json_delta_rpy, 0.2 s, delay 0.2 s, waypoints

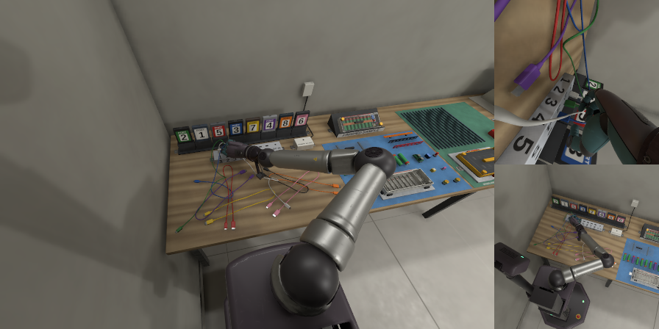R 662 79 71, 91 0 -41, 0 100 0, 16, tips 18 27 106, 17 73 108, 7 43 74, -10 40 65, -21 40 59. Base. Camera 16 138 763, 60 -12 -79, -19 -98 0

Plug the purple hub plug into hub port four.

{"arm": {"position": {"x": -37.8, "y": -0.4, "z": 41.0}, "rotation": {"roll": -0.2, "pitch": 3.9, "yaw": 4.2}, "grip": 0.14, "thumb": {"thumb_x": -0.1, "thumb_y": 0.1, "thumb_z": 0.0}, "index": {"index_x": 1.0, "index_y": -6.0, "index_z": 0.0}, "middle": {"middle_x": 0.0, "middle_y": 0.3, "middle_z": 0.0}, "ring": {"ring_x": 0.0, "ring_y": 0.0, "ring_z": 1.3}, "little": {"little_x": 0.6, "little_y": 0.0, "little_z": -0.8}}, "base": {"forward": -0.5, "left": -0.5, "turn_left": 0.0}}
